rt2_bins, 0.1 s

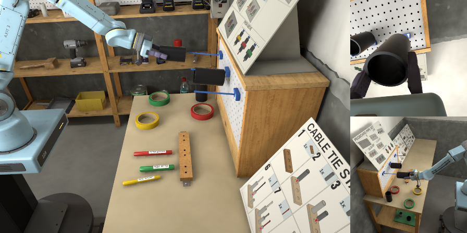R 652 222 275, 92 0 -38, 0 100 0, 56. Camera 705 -761 643, -2 82 -57, 100 -1 -5

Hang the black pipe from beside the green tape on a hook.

0 136 128 126 128 128 128 89
